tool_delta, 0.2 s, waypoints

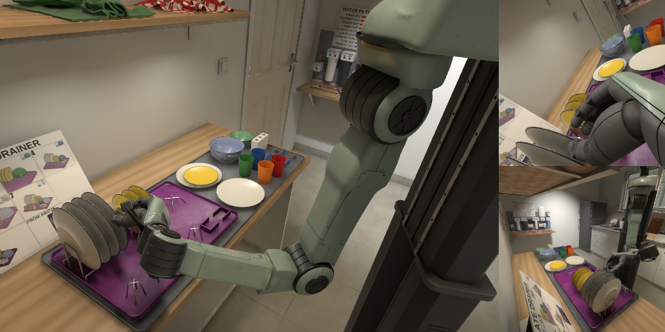R -269 533 596, -84 42 34, 41 7 91, 18, tips 19 36 149, 31 73 150, 9 73 150, -13 48 79. Base. Camera 726, 5 52 85, 100 -9 0

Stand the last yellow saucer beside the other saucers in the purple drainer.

R510510478498505494497t500502500i500500500m500500500r500500500
